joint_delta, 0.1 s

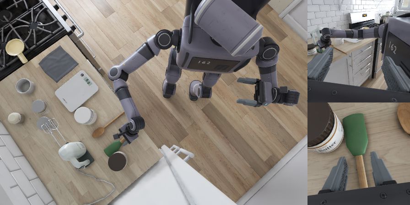R joints 59 52 -52 92 -144 93 73, 562 -428 45, 42 -42 -81, -71 -70 0, 44. L joints 35 29 2 133 -64 77 -26, 288 107 295, -7 -99 -7, -98 9 -19, 94. Torso joints 377. Camera 520 -260 1076, -18 -1 -98, -10 100 0

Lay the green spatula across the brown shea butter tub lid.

R479496492480487464503500
